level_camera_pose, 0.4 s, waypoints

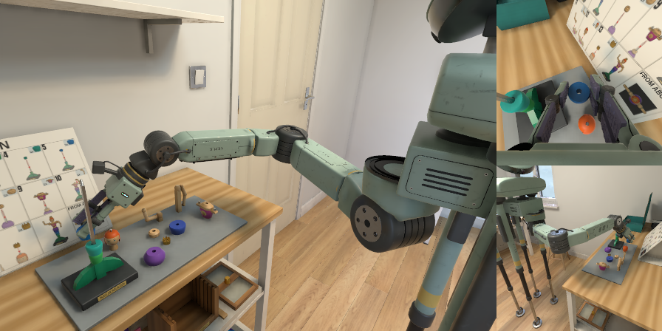R -356 397 556, -66 68 -32, -44 -1 90, 36. Base. Camera 498, 2 39 92, 100 -5 0
R411599389434568468456499590036 B500500500

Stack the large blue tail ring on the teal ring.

R431566381436573476465500594029
